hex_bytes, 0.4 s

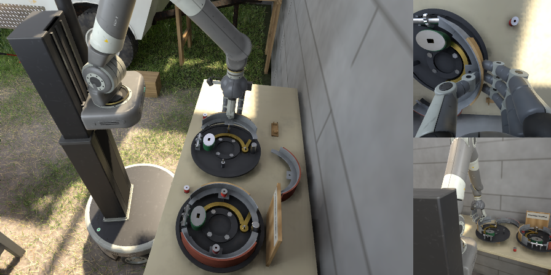R 102 703 805, 0 100 -3, 20 3 98, 1, tips 0 -13 175, 30 8 178, 0 11 178, -30 8 177. Base. Camera 827, 0 73 69, 100 0 0

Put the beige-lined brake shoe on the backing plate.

7FC80384680C7FF830FFF800800800800800800800800800800800800800800800
